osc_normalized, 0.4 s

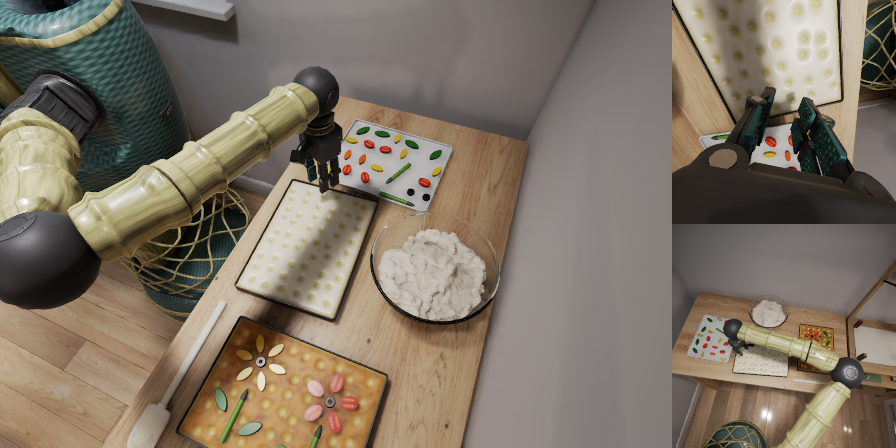R 653 -136 124, 0 -1 -100, -78 63 0, 32. Camera 836 -698 802, -15 54 -83, 98 22 -4

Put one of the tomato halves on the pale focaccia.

[0.150, 0.567, -0.285, 0.002, -0.007, 0.577, 0.42]
